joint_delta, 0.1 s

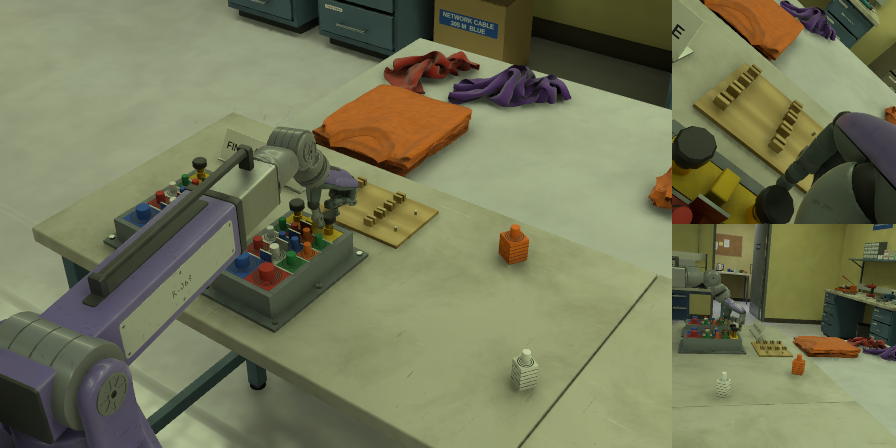R joints -31 91 93 -6 -55 12, 634 356 100, -2 0 -100, 93 37 -2, 13, tips 15 25 123, 15 69 123, 6 36 81, -8 30 75, -18 32 65. Torso joints 652. Base. Camera -58 -935 1115, 39 72 -58, 87 -50 -3

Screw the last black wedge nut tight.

R500500500499499501503t493498499i507501500m500500500r500500500l500500499 B500500500
